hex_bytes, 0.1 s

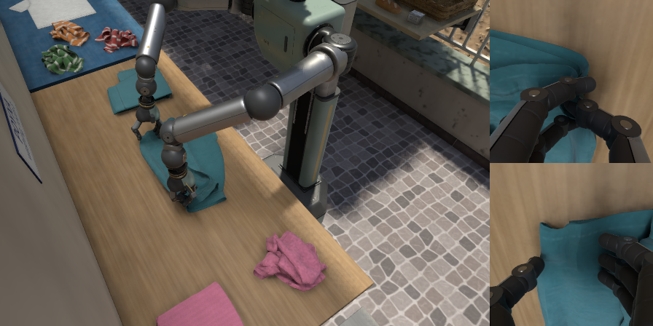R -411 1021 1004, -16 98 -11, 82 20 54, 58, tips 0 -39 145, 23 37 147, 0 37 147, -23 37 147. L -222 1021 683, 0 100 0, -84 0 -55, 0, tips 0 1 140, 23 14 139, 0 -15 148, -23 10 141. Base. Camera 1898, -1 77 64, 100 1 0

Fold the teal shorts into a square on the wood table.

7F781380280080080089C800800800800800800800800800800800800800800800800800800FFF800800800800800800800800800800800800800800800
